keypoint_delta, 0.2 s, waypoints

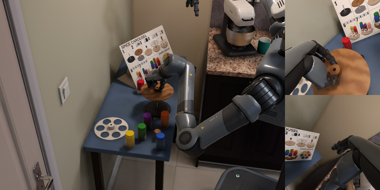R 236 636 1573, 0 100 0, -17 0 99, 96, tips 17 -13 122, 29 106 123, 6 107 125, -18 107 121. L 57 925 1330, 8 99 15, 86 0 -50, 10, tips 15 -28 123, 25 -65 125, 6 -45 63, -14 -43 57. Camera 1059, -1 59 81, 100 1 0

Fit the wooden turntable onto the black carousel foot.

R500500500 L503501501491501504509501493t508475491i498525490m500500500r500500500
